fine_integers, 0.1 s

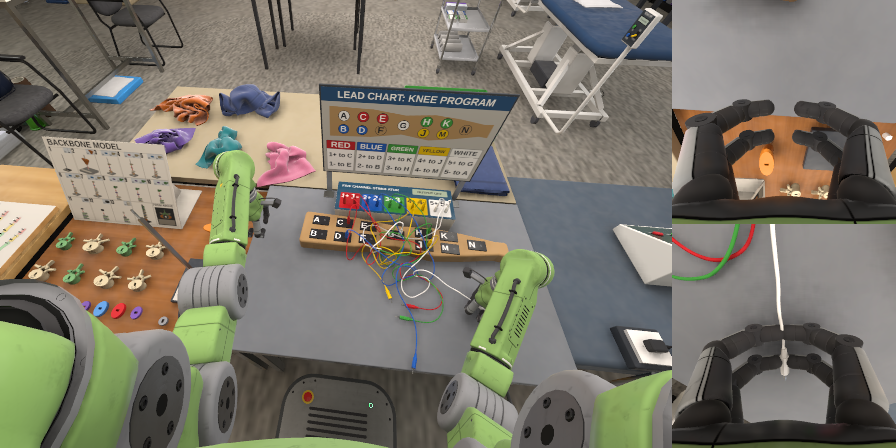R 398 -366 771, 0 -1 -100, 83 -56 1, 0, tips 19 -5 129, 18 4 130, -18 10 129, -18 -10 129. L 551 301 846, 0 0 -100, -100 -6 0, 19, tips 18 17 130, 18 -18 131, -18 -18 131, -18 18 131. Base. Camera 105 8 1543, 57 6 -82, 11 -99 0
39782,-36646,77134,27654,14782,3,0,1911,-507,12869,1842,419,12959,-1842,982,12907,-1842,-980,12904,55131,30129,84564,22842,-21517,50,1898,1817,1738,13043,1842,-1760,13081,-1842,-1804,13085,-1842,1750,13071,0,0,0

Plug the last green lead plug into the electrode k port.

39255,-35819,76423,27883,14484,7,58,1793,1086,11669,1842,-2120,10820,-1842,-1610,10995,-1842,1603,10999,55143,30111,84563,22839,-21516,55,1900,1818,1775,13055,1842,-1806,13095,-1842,-1819,13097,-1842,1752,13078,-3,-11,-5
